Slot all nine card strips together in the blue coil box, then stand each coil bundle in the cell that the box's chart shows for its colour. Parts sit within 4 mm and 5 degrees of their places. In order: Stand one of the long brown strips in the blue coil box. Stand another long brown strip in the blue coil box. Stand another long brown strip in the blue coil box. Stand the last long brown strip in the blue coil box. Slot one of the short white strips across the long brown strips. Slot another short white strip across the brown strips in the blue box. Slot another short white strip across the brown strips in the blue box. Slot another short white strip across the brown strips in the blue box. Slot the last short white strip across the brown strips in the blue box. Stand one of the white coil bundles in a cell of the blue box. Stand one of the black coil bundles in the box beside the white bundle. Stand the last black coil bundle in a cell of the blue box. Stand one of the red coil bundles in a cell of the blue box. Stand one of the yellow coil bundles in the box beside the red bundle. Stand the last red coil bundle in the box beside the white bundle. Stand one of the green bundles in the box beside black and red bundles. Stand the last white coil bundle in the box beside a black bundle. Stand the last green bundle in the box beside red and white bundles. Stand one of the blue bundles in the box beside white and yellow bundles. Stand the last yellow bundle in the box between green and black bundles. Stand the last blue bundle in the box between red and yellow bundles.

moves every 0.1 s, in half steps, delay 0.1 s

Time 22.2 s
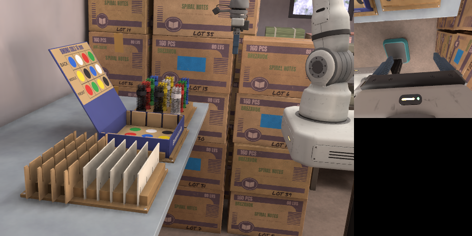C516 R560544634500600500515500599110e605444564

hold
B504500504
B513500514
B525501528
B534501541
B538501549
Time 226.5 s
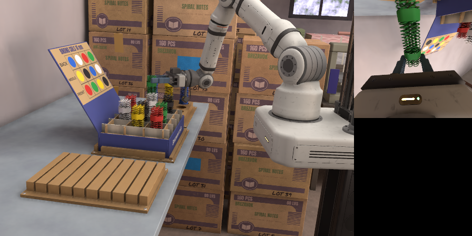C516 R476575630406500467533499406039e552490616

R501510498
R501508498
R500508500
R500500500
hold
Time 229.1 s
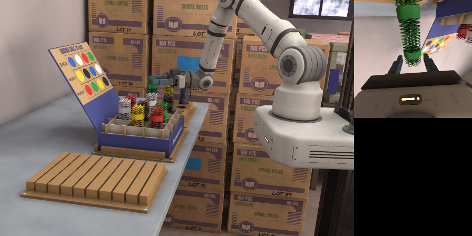C516 R476574630406500467533499406056e553489616

R498444499503498495500
R498446499507496488500
R498460496512496481500
R499478497516494475500
R499492497520490472500
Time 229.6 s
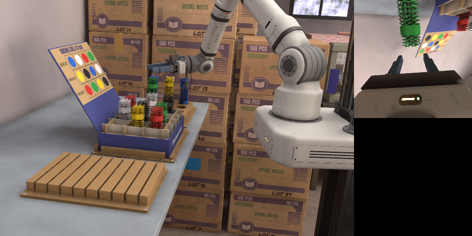C516 R476563629408515465536502407056e557475607

R500500500521490471500
R500502500522490469500
R501502498522490469500
R501502498522490469500
R501502498520490468500
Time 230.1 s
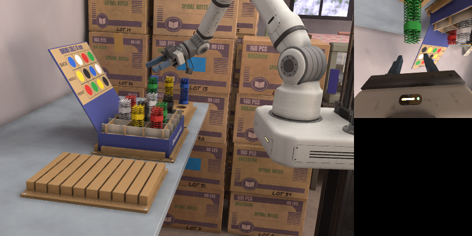C516 R476563629420546462547509412056e559467599

R501500498520492468500
R503500499521492471500
R502500501521490471500
R503502502520490468500
R503500502522490469500
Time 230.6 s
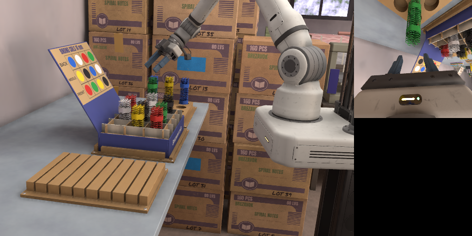C516 R476563629440573467557510418056e558462591

R504498500521490471500
R504498500521490471500
R503498502520492468500
R503498502520492468500
R505498503522490469500
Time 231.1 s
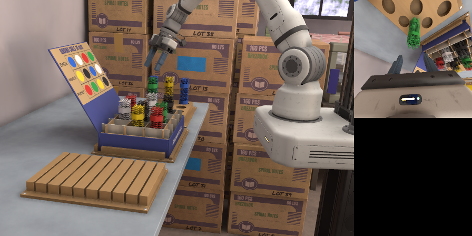C516 R477563629466591479566508425056e554461586

R507500504522490469500
R506500501522490469500
R505500503521490471500
R505502503517492473500
R503506502514494478500
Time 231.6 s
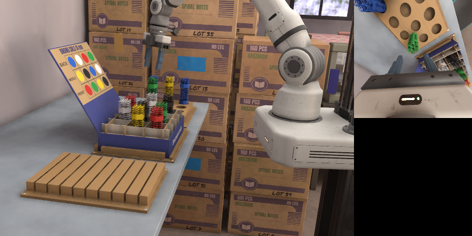C516 R479563630493600495574502433056e548462582

R502510501510496485500
R500510500
R500506500502498497500
R502504501
R500502500500500500500
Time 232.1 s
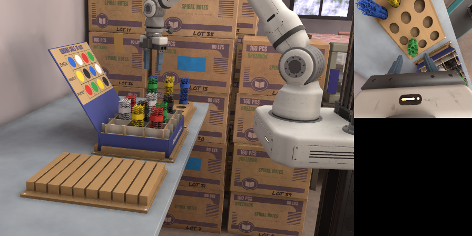C516 R479565630500600500576500435056e546463581

hold
hold
hold
R502514501
R503532502
R502554504
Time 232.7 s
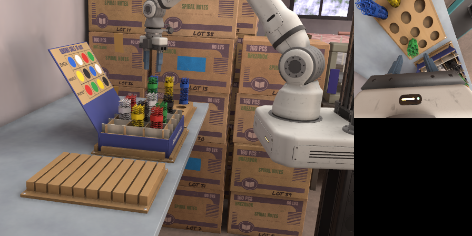C516 R479567631500600500576500434056e545464582

R502566504
R501558503
R500542500
R501520498
hold
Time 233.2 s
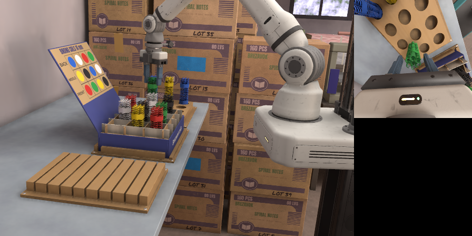C516 R479581631500600500576500434056e541469585

hold
R500498500500500500478
hold
R500500500
hold
hold
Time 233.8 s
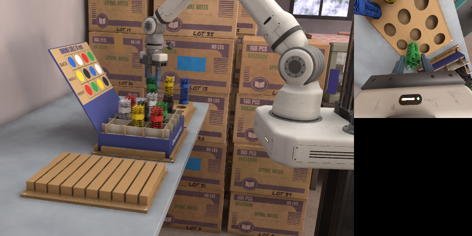C516 R479581631500600500576500434038e541469585

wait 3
R500490500
R500474500
R499450497
R498430492
R495420478500494500500
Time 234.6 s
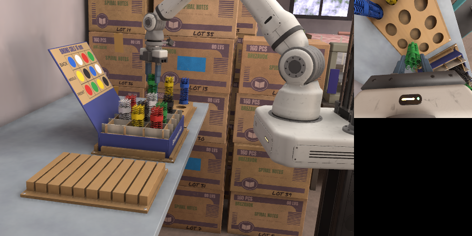C516 R479574631500600500576500434038e544465583

R491422461500488500500
R484442438500480500500
R477464420500472500500
R472484405498466499500
R470494396498466499500
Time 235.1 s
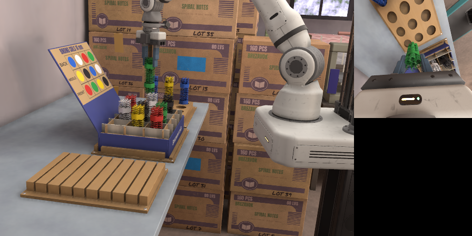C516 R475558616500600500586500448038e547458572

R470498394498466499500
R472500398500466500500
R475500411499470502500
R481500429497476501500
R487498454498486499500
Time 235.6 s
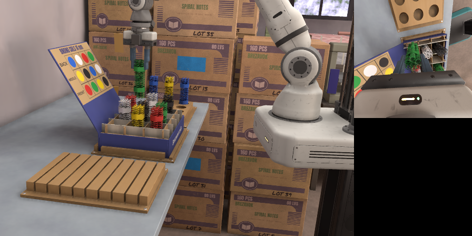C516 R468558590500600500597500476038e546456561

R493500474500492500500
R497502489
R499502497
hold
hold
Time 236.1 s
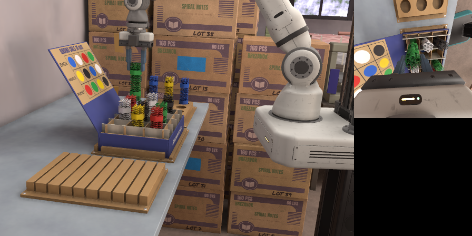C516 R466559585500600499598500481038e545456560

hold
R501512498
R501526498
R502550497
R502570497500498500500
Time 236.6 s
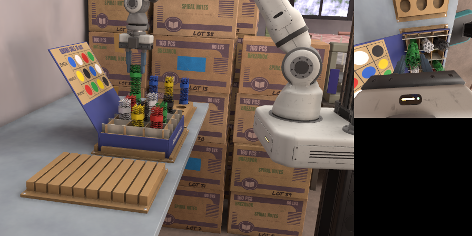C516 R467562585500600499598500481038e543458560

R499580497
R498580499
R500562500
R500542500
R500526500
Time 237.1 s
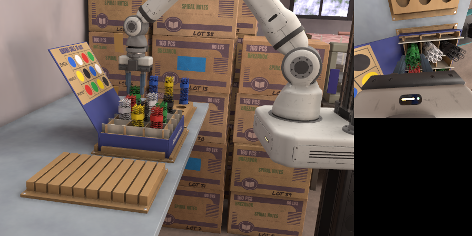C516 R467581584501600499598499482038e535464563

R500518500500500500510
R500508500500500500507
hold
hold
hold
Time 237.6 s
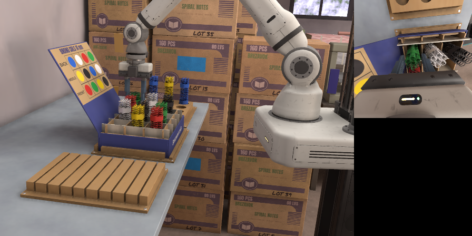C516 R467584584500600499598499482045e534465563

hold
R502488501
R502472501
R502446501
R503428502500500500508
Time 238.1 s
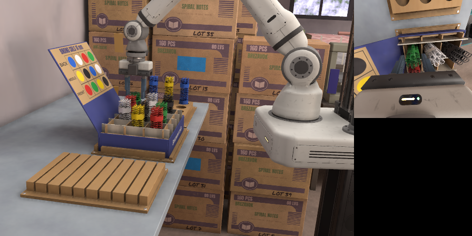C516 R467580584500600499598499482045e537463562

R512420519
R524430541
R537452568
R547476586
R553492597
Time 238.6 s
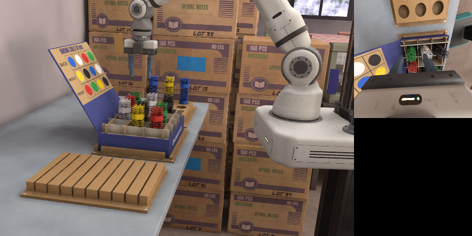C516 R472564595500600499598500482053e547457565

R555498601
R557500602
R556500603
R556502603
R555502601
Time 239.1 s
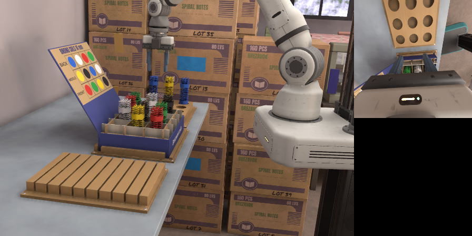C516 R487563622500600499598500482053e553457577

R555500601
R555498601
R555500601
R555500601
R553506600
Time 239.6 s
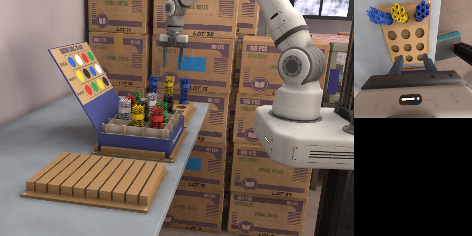C516 R501563649500600499598500482053e557461589

R552512594
R542526576
R530534554
R515534528
R505528510
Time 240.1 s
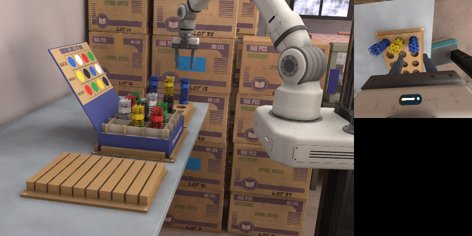C516 R512569668500600499598500482053e559468601

R500518500
R498508499
R500502500
R500500500
R500500500
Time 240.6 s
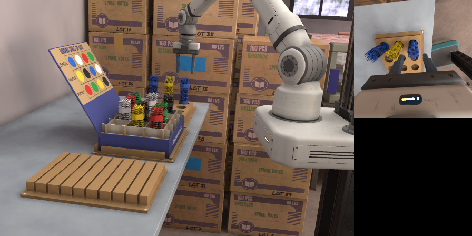C516 R512573669500600499598500482053e558469601

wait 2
R501512498
R501528498
R501548498
R500560500
R500554500
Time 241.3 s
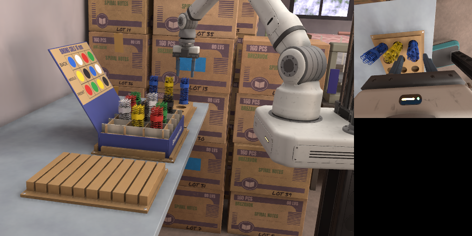C516 R512580669500600499598500482053e557473604

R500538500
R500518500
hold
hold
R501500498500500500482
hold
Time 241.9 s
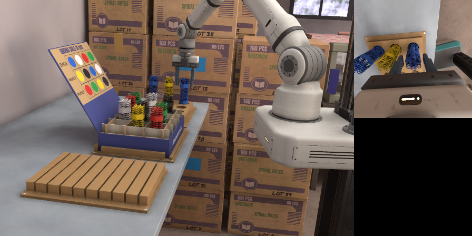C516 R512587669500600499598500482053e555475606

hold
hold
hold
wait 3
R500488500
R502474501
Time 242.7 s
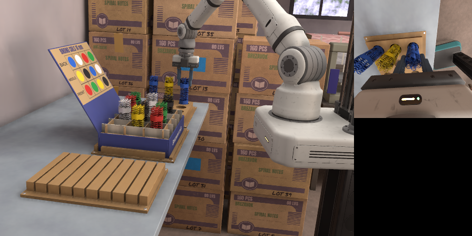C516 R512587669500600499598500482038e556474605

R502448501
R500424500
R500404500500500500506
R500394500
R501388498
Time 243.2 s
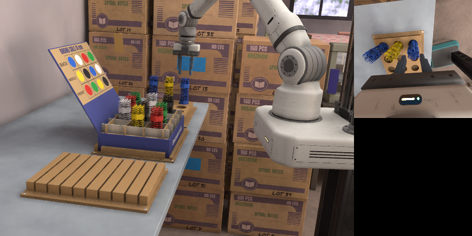C516 R512569669500600500598500482035e560467599

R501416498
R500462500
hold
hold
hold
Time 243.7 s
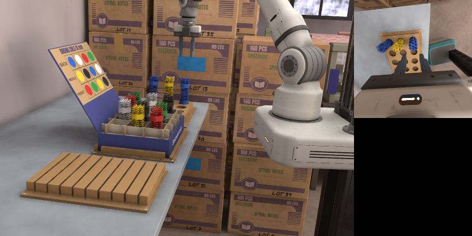C516 R512555669500600499598500482035e562464597

R500506500500500500524
R500516500
R500534500
R500546500
R499554502
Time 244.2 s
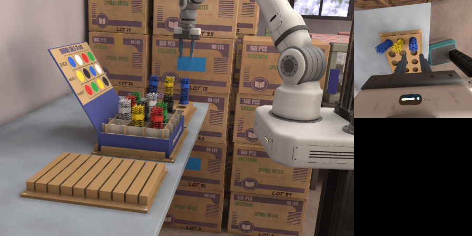C516 R513560669500600499598500482035e560466598

R499552502
R500540500
R500524500
R500510500
R500504500
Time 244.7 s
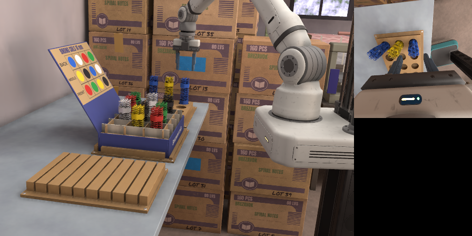C516 R512570669500600499598500482059e559468601

R500502500
hold
hold
hold
R503514499
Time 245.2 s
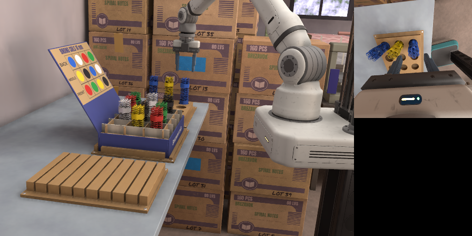C516 R512571669500600499598500482059e559469601

R504532498
R501556498
R501568498
R500562500
R500542500
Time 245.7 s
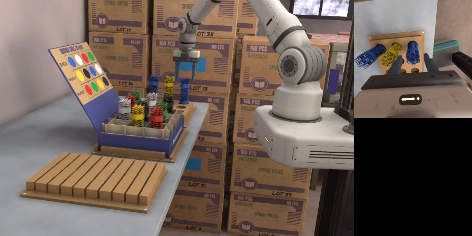C516 R513584669500600499598500482059e556473605

R501520498
R500506500
hold
R500500500500500500476
hold
hold
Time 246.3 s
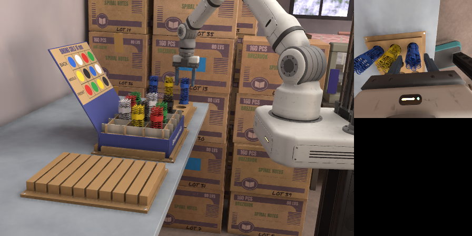C516 R513587669500600499598500482053e556475606

hold
hold
hold
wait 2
R500488500
R500474500
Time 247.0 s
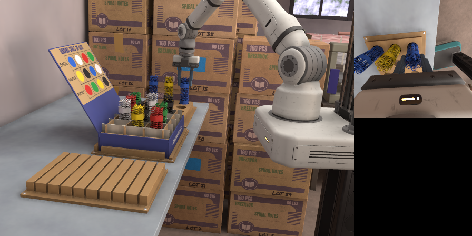C516 R513586669500600499598500482038e556474605

R501448498
R503424499
R502404501
R500392500
R501388498
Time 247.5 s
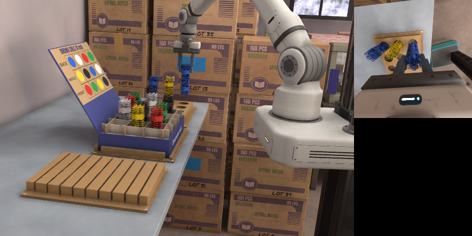C516 R513566669500600499598500482038e560467599

R500388496
R495398485
R487410468
R474434444
R466456422
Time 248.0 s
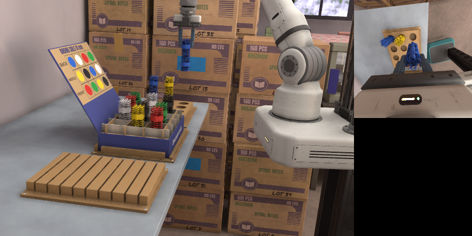C516 R510541662500600500598500482038e564458589

R460480406
R457494400
R456500397
R456500397
R456500397
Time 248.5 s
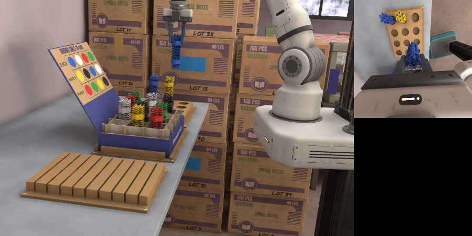C516 R499539636500600500598500482038e564452575

R456500397
R454498396
R454498396
R455498399
R455500399
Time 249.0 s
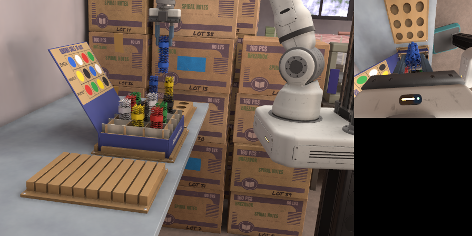C516 R487538608501600500598499482038e563448563

R455500399
R456500397
R456500397
R456498397
R456498397
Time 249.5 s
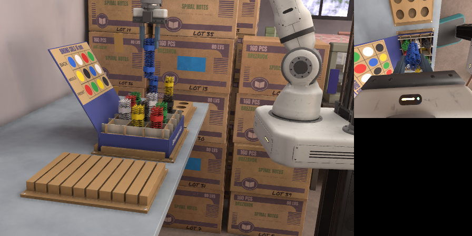C516 R475538581501600500598499482038e559448555

R456500397
R454500396
R453500398
R455504399
R459512403
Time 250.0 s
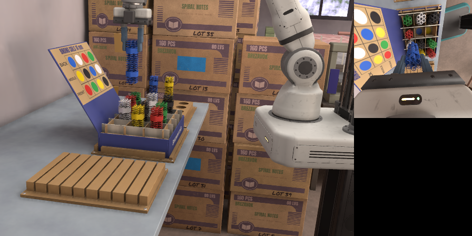C516 R464539554501600500598499482038e552451546

R467534420
R475556442
R486572470
R493574489
R499558497
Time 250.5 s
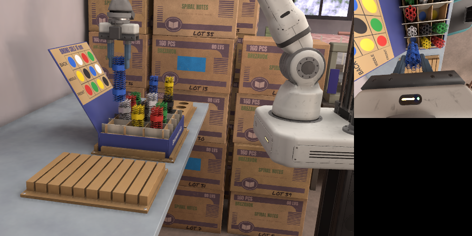C516 R458553540501600500598499482038e543456542

R500536500
R502516501
R502508501
hold
R500500500
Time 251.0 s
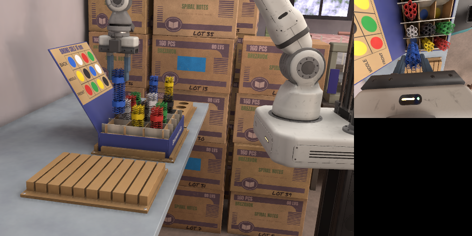C516 R458559540500600500598500482038e541457542

hold
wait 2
R503512499
R503528499
R504552498
R502572497
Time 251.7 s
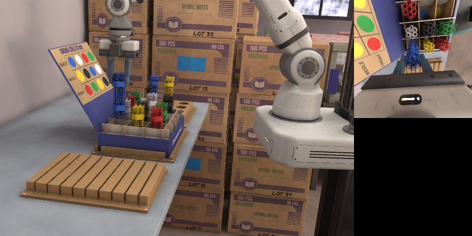C516 R458565540500600500598500482038e539459542

R502584497
R500584500
R500566500
R500546500
R500528500
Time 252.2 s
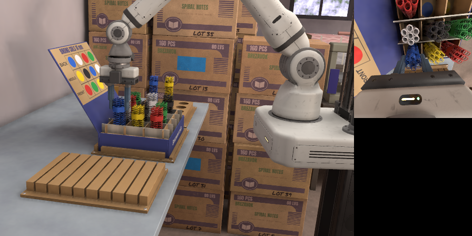C516 R459584540501600500598499482038e530465542

R502518501500500500510
R502508501500500500507
hold
hold
R500500500
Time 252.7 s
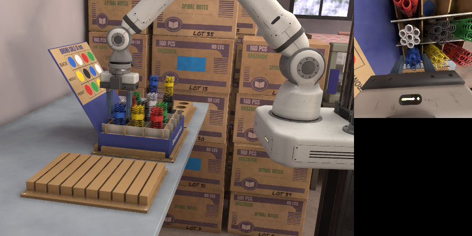C516 R459586540500600500598500482045e529466542

hold
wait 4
R500488500
R502474501500500500508
R502450504
R504430512
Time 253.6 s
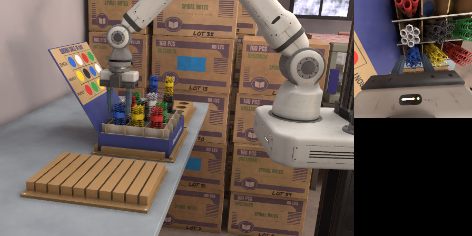C516 R459583540501600500598499482050e532464542

R510426532
R517436556
R523460580
R527480600
R531494609
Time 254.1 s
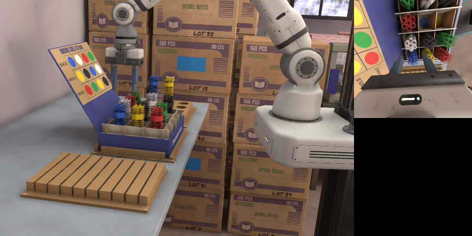C516 R463567554500600499598500482053e541457549

R531498609
R531500609
R531500609
R531500609
R531500609
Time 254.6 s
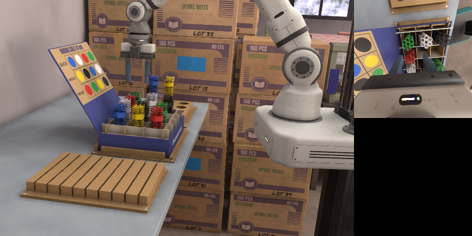C516 R471567583500600499598500482053e545457561

R531500609
R531500609
R529500608
R532500607
R531500609
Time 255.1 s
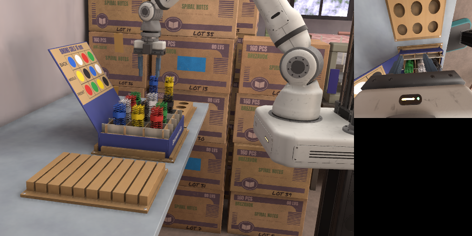C516 R478567612500600499598500482053e547459574

R531498609
R529500608
R529500608
R532500607
R531500609
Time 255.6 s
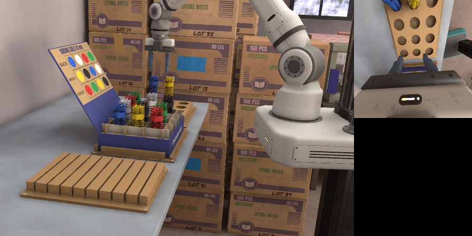C516 R486567640500600499598500482053e548465588

R531502609
R530506606
R527514592
R520520574
R512522548
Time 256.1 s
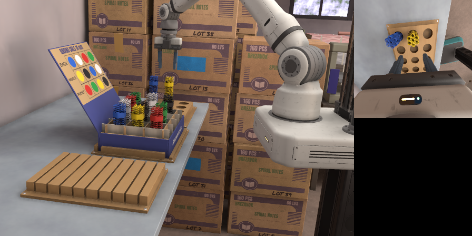C516 R494569667500600499598500482053e549476602

R507518526
R504510509
R501506503
hold
hold
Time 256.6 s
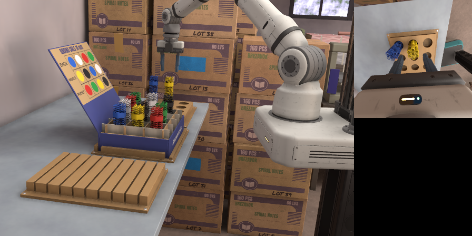C516 R495573672500600499598500482053e549479605

hold
hold
R499512497
R500528496
R499548497
R498560499
